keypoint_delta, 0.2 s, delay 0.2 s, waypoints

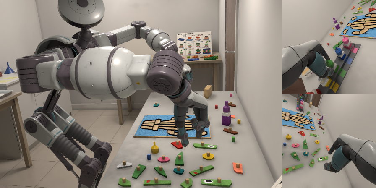R 124 364 732, 0 100 0, 77 0 64, 25, tips 21 26 154, 23 89 155, 9 54 93. L 229 455 1608, 0 100 0, -72 0 69, 20, tips 22 -30 153, 23 -86 155, 9 -54 93. Base. Camera 557, -2 29 96, 100 8 0

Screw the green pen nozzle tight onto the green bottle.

R500499499497501498504501504t499500499i501500500m500500499 L499499500487501478518500521t500500500i500501500m500500498 B500500500
